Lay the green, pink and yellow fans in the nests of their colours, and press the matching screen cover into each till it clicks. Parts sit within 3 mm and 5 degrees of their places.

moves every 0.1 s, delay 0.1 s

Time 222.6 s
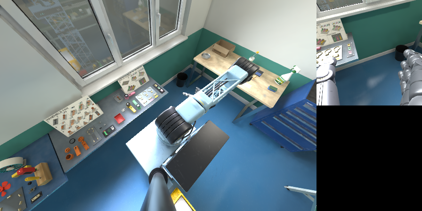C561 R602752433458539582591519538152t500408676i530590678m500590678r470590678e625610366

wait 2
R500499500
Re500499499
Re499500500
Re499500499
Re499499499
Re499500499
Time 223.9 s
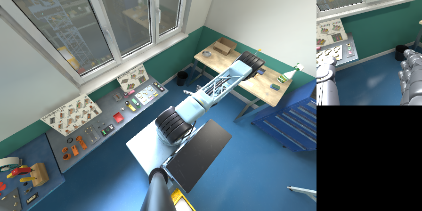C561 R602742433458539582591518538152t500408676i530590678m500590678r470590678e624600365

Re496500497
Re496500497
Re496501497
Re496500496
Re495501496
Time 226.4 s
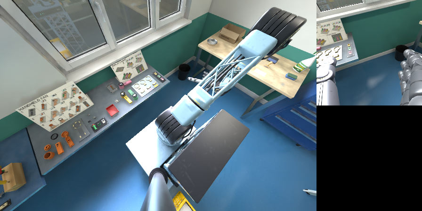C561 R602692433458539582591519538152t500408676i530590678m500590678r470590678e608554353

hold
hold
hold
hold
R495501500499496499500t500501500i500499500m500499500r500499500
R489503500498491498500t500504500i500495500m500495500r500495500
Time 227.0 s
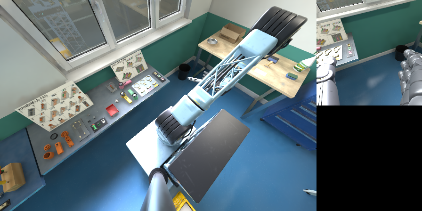C561 R601692433457539581590519538152t500408676i530590678m500590678r470590678e608554353

R481505501496485497500t500508500i500492500m500492500r500492500
R474506502495480495500t500510500i500491500m500491500r500491500
R465508502495475493500t500510499i500491499m500491499r500491499
R457509503495472492500t500509499i500490499m500490499r500490499
R451511503495470492500t500507500i500490500m500490500r500490500
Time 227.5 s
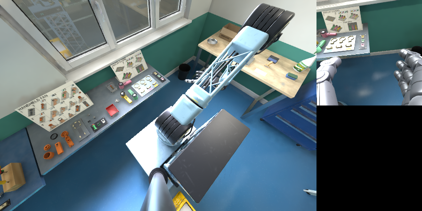C561 R588695433438548561575515564133t500420676i530577678m500577678r470577678e602553360

R447512503496470491500t500506500i500490500m500490500r500490500
R445513502497470490500t500506500i500489500m500489500r500489500
R444513502498470490500t500507499i500489500m500489500r500489500
R444512503499470490500t500508499i500489500m500489500r500489500
R444512503500470490500t500509500i500489500m500489500r500489500
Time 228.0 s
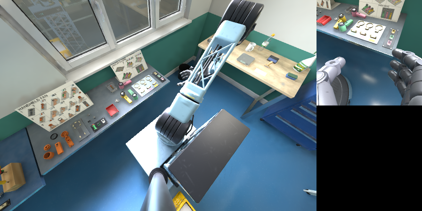C561 R561702433425562522535510593106t500430676i530560678m500560678r470560678e586554375

R444512503501470490500t500509500i500489500m500489500r500489500
R444513502502470490500t500510500i500489500m500489500r500489500
R443513502504470490500t500510500i500489500m500489500r500489500
R443513502505470491500t500510500i500489500m500489500r500489500
R442512501506470492500t500510500i500495500m500495500r500495500
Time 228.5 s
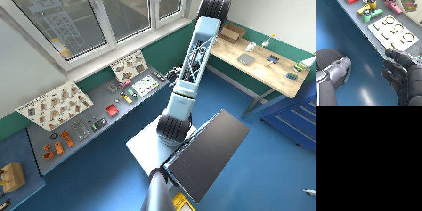C561 R533708433434574488485503599076t500443676i530543678m500543678r470543678e563555388

R443513502506470492500t500510500i500496500m500496500r500496500
R443513501507470493500t500511500
R443513501508471494500t500502500e444505510
R443512501509471495500t500509498i500494499m500494499r500494499
R442512500509471495500t500502500i500499500m500499500r500499500
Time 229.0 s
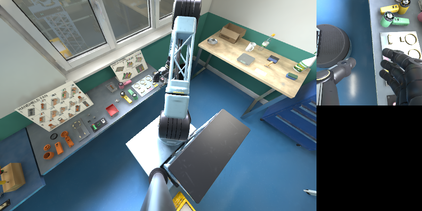C561 R505715433455584468438496578060t500455676i530538678m500538678r470538678e537557396

R442512500510470497500t500501500
R443513500510470498500t500502501
R443513499510471499500
R443513499510471500500i500501500m500501500r500501500
R443513499510471502500
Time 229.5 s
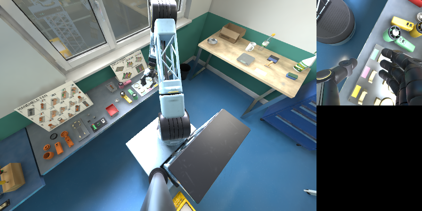C561 R476721433477591465407489535054t500459676i530537678m500537678r470537678e512560398

R444513499510471503500
R444513499510471503500
R444513499509471504500
R448512500508471506500
R455512499507472506500e476513499
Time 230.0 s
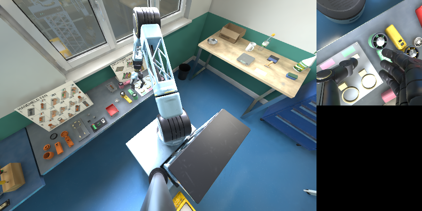C561 R448728432488595471403482482054t500460676i530537678m500537678r470537678e494566397

R463509500507476506500e482510499
R469507499505480505500e487509500
R480505500503486504500e495507501
R487503500502490504500e498504501
Re500502501
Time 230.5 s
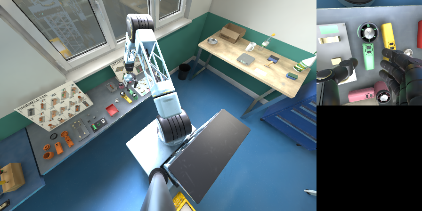C561 R432732432490596475418477448054t500460676i530537678m500537678r470537678e485572397

R498500500
hold
R500500500500500500500
hold
R500502499500499500500t500504500i500497500m500497500r500497500
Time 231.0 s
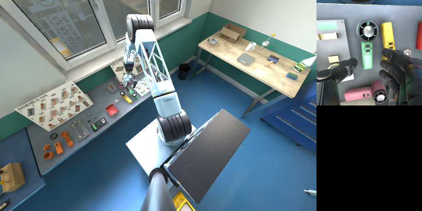C561 R431732432489596475420476445054t500460676i530537678m500537678r470537678e485573398

R500506498500498500500t500503499i500499500m500499500r500499500
R500512495500497501500t500511497i500495499m500495499r500495499
R500515493500497501500t500503500i500498500m500498500r500498500
R501518493500497501500t500504500i500497500m500497500r500497500
R500518494500497501500t500510498i500494499m500494499r500494499
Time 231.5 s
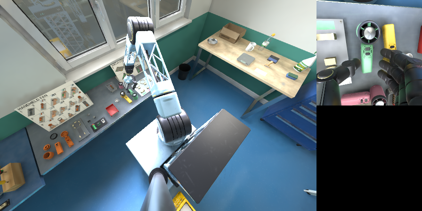C561 R431737430489596474422476442044t500467675i530534678m500534678r470534678e485576399

R499520495t500498500i500499500m500499500r500499500
R499519497500499500500t500496501
R500518498
R499516499
R499512499
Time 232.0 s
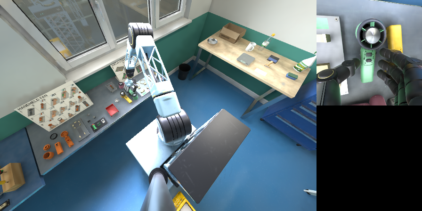C561 R431747428489596474424475440042t500466676i530532678m500532678r470532678e484583402

R499508499
R500504499t500499500
hold
hold
hold
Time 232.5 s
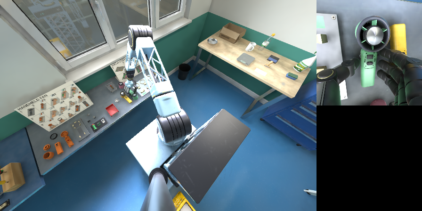C561 R431750428489596474424475440044t500465676i530532678m500532678r470532678e483586402

Rt500503500i500497500m500497500r500497500
Rt500507500i500494500m500494500r500494500
Rt500510500i500491500m500491500r500491500
Rt500500501i500498500m500494500r500494500
Rt500508497i500496498m500499499r500498499
Rt500518493i500492497m500495498r500495498
Rt500525490i500488497m500491497r500491497
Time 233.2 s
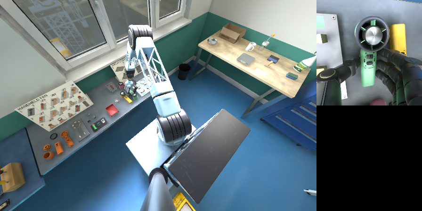C561 R431750428489596474424475440035t500468676i530529678m500526678r470526678e483586402

Ri500487497m500490497r500490497
Rt500523491i500485496m500488496r500487496
Rt500523492
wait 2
R500495500
R500490500
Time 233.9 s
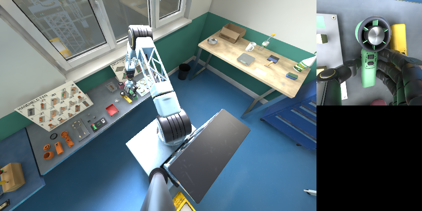C561 R431750428489596474424475440032t500471675i530529678m500527677r470527678e483586402

R500487500
R500488500
R500488500500504500500
R501488501500510500500
R502487501500518501500
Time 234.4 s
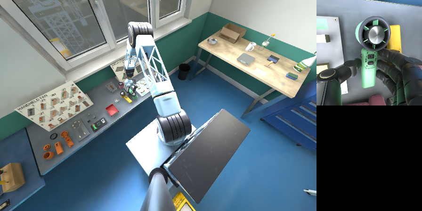C561 R431745428489596474423475441032t500471675i530528678m500527677r470527677e484581401

R504489501500523501500
R506490502501530501500
R507490504502535501500
R508492504502537501500
R509493505502537501500
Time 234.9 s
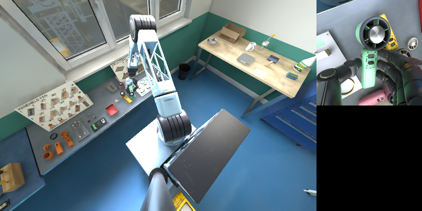C561 R432740429478596483405475480032t500471675i530527677m500527677r470527677e489573399

R509496505501538500500
R509496505501538500500
R508497505502537500500
R509497506502537500500
R509497505502537499500
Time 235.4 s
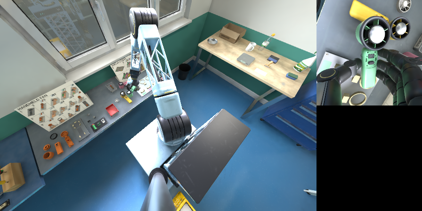C561 R437737432473596503413474542032t500471675i530527677m500527677r470527677e490566396

R508498505502537499500
R507498505502537498500
R507499506501537498500
R505498505501533499500
R505499504501529498500
